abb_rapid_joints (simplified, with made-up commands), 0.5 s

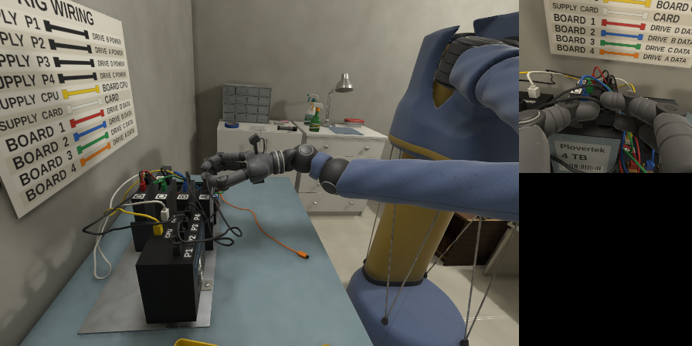R joints 75 12 121 123 -31 -47 28, 246 -991 980, 5 -98 -18, -100 -6 3, 8, tips 0 -19 158, 15 3 159, -15 20 160. Torso joints 685. Base. Camera 787 -902 1231, -91 9 -41, 7 100 7
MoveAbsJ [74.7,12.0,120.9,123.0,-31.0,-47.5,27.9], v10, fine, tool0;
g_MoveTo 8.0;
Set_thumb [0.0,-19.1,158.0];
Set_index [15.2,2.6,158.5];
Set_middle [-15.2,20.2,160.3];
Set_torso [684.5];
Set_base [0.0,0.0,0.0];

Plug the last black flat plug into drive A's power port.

MoveAbsJ [74.7,12.0,120.8,122.8,-30.1,-47.5,26.8], v10, fine, tool0;
g_MoveTo 0.0;
Set_thumb [0.0,-9.5,153.2];
Set_index [15.2,-3.4,155.5];
Set_middle [-15.2,10.1,155.9];
